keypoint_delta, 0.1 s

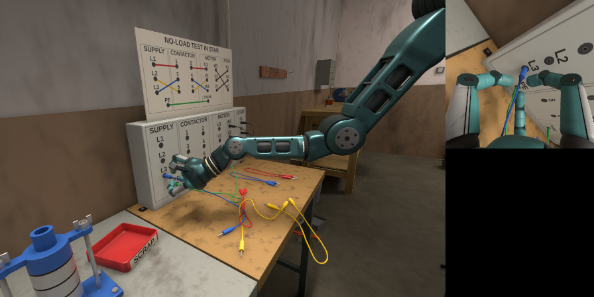R -169 271 627, -76 34 55, 37 -47 80, 26, tips 0 -21 136, 19 11 137, -19 11 136. Base. Camera 381, -1 27 96, 100 4 0

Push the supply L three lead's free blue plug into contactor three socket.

R511476492508513498503519492t500500500i500500500m501500500 B500500500
